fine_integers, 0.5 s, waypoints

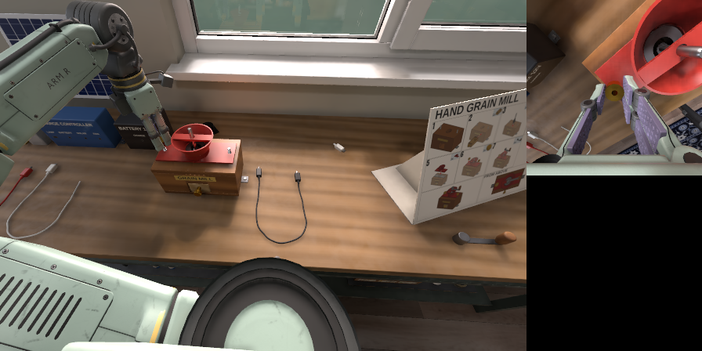R 629 295 962, 0 0 -100, -65 -76 0, 25. Base. Camera 231 4 1340, 61 4 -79, 6 -100 0
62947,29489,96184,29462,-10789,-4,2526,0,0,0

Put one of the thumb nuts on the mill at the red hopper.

62922,29492,95020,29471,-10791,-4,1781,-7,-28,-1
